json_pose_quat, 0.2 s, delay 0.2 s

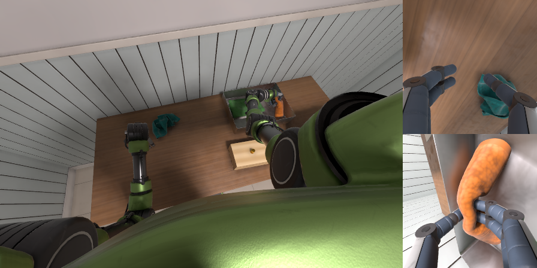R 533 -705 81, -6 -76 -65, 5 65 -76, 9, tips 0 -13 144, 12 13 146, -12 13 146. L 480 169 127, 0 0 -100, 94 34 0, 44, tips 0 31 146, 12 -30 147, -12 -31 147. Base. Camera 92 -20 875, 41 -13 -90, -31 -95 0
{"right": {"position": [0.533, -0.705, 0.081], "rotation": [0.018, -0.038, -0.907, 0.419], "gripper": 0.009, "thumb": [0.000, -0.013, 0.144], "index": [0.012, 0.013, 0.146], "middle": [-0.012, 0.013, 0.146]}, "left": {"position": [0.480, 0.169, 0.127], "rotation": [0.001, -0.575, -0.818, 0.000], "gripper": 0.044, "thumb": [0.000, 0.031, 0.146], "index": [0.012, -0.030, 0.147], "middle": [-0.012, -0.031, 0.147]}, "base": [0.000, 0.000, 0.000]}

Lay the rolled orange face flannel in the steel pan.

{"right": {"position": [0.533, -0.704, 0.077], "rotation": [0.019, -0.037, -0.909, 0.414], "gripper": 0.000, "thumb": [0.000, -0.006, 0.142], "index": [0.012, 0.009, 0.144], "middle": [-0.012, 0.009, 0.145]}, "left": {"index": [0.012, -0.029, 0.147]}}
